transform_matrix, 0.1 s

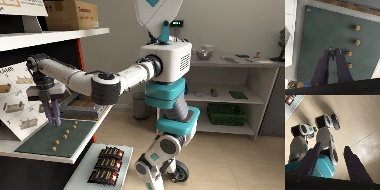R 231 -294 107, -26 14 -96, -49 -87 0, 56. L 311 568 46, 1 1 -100, -73 -68 -1, 15. Base. Camera -322 892 435, 47 -79 -40, -86 -51 -1
right matrix: 0.832 -0.490 -0.259 0.231 -0.470 -0.872 0.140 -0.294 -0.294 0.005 -0.956 0.107; gripper: 0.056
left matrix: 0.682 -0.731 0.007 0.311 -0.731 -0.682 0.005 0.568 0.001 -0.008 -1.000 0.046; gripper: 0.015
base: 0.000 0.000 0.000

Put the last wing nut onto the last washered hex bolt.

right matrix: 0.832 -0.490 -0.258 0.231 -0.470 -0.871 0.141 -0.294 -0.294 0.004 -0.956 0.107
left matrix: 0.788 -0.615 -0.001 0.302 -0.615 -0.788 -0.004 0.523 0.002 0.003 -1.000 0.054; gripper: 0.000
